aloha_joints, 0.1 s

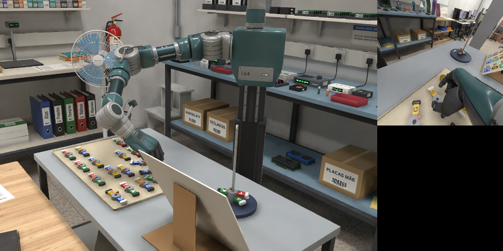R joints 71 65 -95 78 132 -73 -71, 435 -294 905, -40 11 -91, 24 97 1, 24, tips 15 20 124, 15 74 126, 7 43 74, -10 40 66, -21 39 59. Torso joints 762. Base. Camera 1581 106 1457, -92 -22 -33, -24 97 2
[1.236, 1.143, -1.661, 1.367, 2.310, -1.281, -1.231, 0.25, 0.015, 0.020, 0.124, 0.015, 0.074, 0.126, 0.007, 0.043, 0.074, -0.010, 0.040, 0.066, -0.021, 0.039, 0.059, 0.762, 0.000, 0.000, 0.000]

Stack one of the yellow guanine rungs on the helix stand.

[1.233, 1.140, -1.663, 1.360, 2.308, -1.279, -1.229, 0.25, 0.015, 0.021, 0.124, 0.015, 0.073, 0.126, 0.007, 0.043, 0.075, -0.010, 0.040, 0.065, -0.021, 0.039, 0.059, 0.761, 0.000, 0.000, 0.001]
